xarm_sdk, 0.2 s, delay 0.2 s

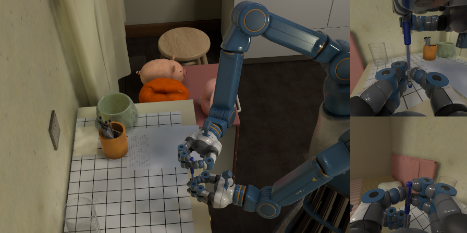R 580 -329 213, 97 24 2, 24 -97 1, 5, tips 0 -14 107, 17 14 109, -14 14 109. L 577 -316 116, 40 -92 0, -92 -40 0, 1, tips 0 14 116, 14 -10 120, -17 -10 120. Camera 1230 221 1248, -52 -48 -70, -66 75 -3
right.set_servo_cartesian([580.2, -329.2, 212.9, 17.8, -88.8, 176.2])
right.set_gripper_position(41)
right.move_thumb(0.0, -14.3, 106.7)
right.move_index(17.0, 13.8, 109.0)
right.move_middle(-13.8, 13.9, 109.0)
left.set_servo_cartesian([577.2, -316.4, 116.1, -141.9, -89.7, -104.6])
left.set_gripper_position(8)
left.move_thumb(0.0, 13.7, 116.0)
left.move_index(14.0, -10.0, 120.4)
left.move_middle(-16.6, -9.9, 120.3)

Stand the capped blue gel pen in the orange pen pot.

right.set_servo_cartesian([578.0, -329.3, 215.8, 14.7, -89.4, 179.3])
right.set_gripper_position(0)
right.move_thumb(0.0, -4.3, 98.8)
right.move_index(14.8, 4.0, 102.4)
right.move_middle(-15.1, 4.4, 101.8)
left.set_servo_cartesian([577.7, -316.6, 119.6, -54.0, -89.7, -192.6])
left.set_gripper_position(0)
left.move_thumb(0.0, 0.4, 107.9)
left.move_index(16.0, 10.9, 106.5)
left.move_middle(-15.1, 10.4, 107.3)
